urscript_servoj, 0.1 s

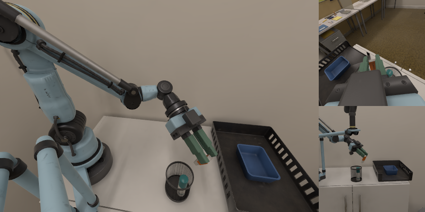R joints 20 2 134 -61 74 81, 263 -289 985, -3 -88 -47, -100 3 0, 22. Camera 52 -370 1282, 48 65 -59, 80 -60 0
servoj([0.3559, 0.0313, 2.3412, -1.0601, 1.2866, 1.4192])
rq_move(196)

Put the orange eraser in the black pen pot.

servoj([0.3289, -0.0775, 2.3462, -1.0638, 1.3102, 1.4324])
rq_move(213)
